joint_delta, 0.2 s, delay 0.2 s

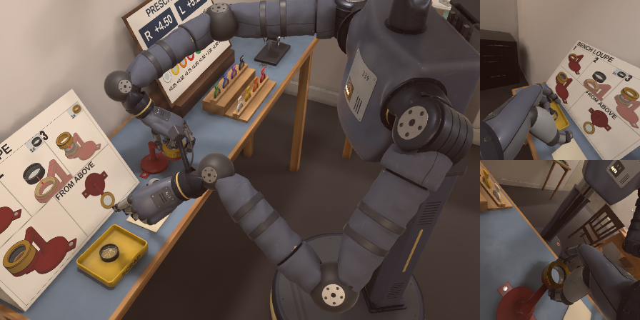R joints 85 16 -100 53 -59 103 50, 543 -122 898, 0 -1 -100, -97 23 0, 51, tips 14 13 124, 23 80 126, 6 79 125, -10 43 56, -22 42 51. L joints 34 27 -37 110 8 -71 102, 631 106 963, 49 -60 -64, -77 -63 0, 40, tips 15 -9 124, 15 -85 125, 6 -43 74, -10 -40 66, -21 -39 59. Torso joints 684. Base. Camera 481 792 1702, -9 -72 -69, -99 13 0

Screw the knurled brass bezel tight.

R494655517675560236877485t503524496i499488498m500488497r500499500l500500500 L498500499499497502501499t500500500i500500500m500500500r500500500l500500500 T502 B500500500
